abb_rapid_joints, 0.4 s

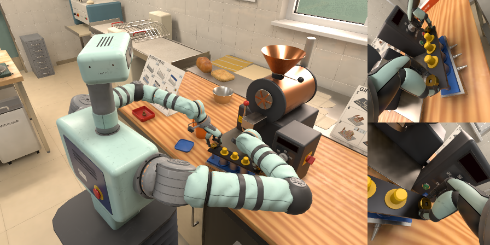R joints 61 64 -68 111 69 -90 112, 504 -251 123, -1 1 -100, 95 -32 -1, 13, tips 11 21 104, 13 57 105, 5 37 53. L joints 75 35 -75 94 83 -57 35, 477 -31 123, 0 2 -100, -52 85 1, 13, tips 13 -22 104, 13 -58 105, 5 -38 53. Torso joints 347. Base. Camera -247 -559 870, 58 58 -57, 70 -71 -1
T_ROB_R: MoveAbsJ [61.3,64.5,-67.6,111.4,69.3,-90.2,112.5], vmax, fine, tool0;
T_ROB_R: g_MoveTo 13.3;
T_ROB_R: Set_thumb [11.2,21.3,103.8];
T_ROB_R: Set_index [13.3,57.2,104.9];
T_ROB_R: Set_middle [5.4,37.2,53.3];
T_ROB_L: MoveAbsJ [75.0,35.3,-75.0,94.2,82.6,-57.4,34.8], vmax, fine, tool0;
T_ROB_L: g_MoveTo 13.1;
T_ROB_L: Set_thumb [13.1,-22.3,104.2];
T_ROB_L: Set_index [12.7,-58.4,105.1];
T_ROB_L: Set_middle [5.0,-37.6,53.1];
Set_torso [346.8];
Set_base [0.0,0.0,0.0];

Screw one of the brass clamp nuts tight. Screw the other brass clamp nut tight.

T_ROB_R: MoveAbsJ [67.0,56.3,-71.6,105.8,84.6,-117.2,150.6], vmax, fine, tool0;
T_ROB_R: g_MoveTo 11.3;
T_ROB_R: Set_thumb [11.2,20.2,103.9];
T_ROB_R: Set_index [13.2,58.2,105.0];
T_ROB_R: Set_middle [5.4,37.2,53.1];
T_ROB_L: MoveAbsJ [73.2,32.3,-70.0,82.2,111.8,-61.8,-13.6], vmax, fine, tool0;
T_ROB_L: g_MoveTo 0.0;
T_ROB_L: Set_thumb [13.3,-21.5,104.2];
T_ROB_L: Set_index [12.7,-58.8,104.2];
T_ROB_L: Set_middle [5.0,-37.6,52.9];
Set_base [-0.1,0.1,0.0];
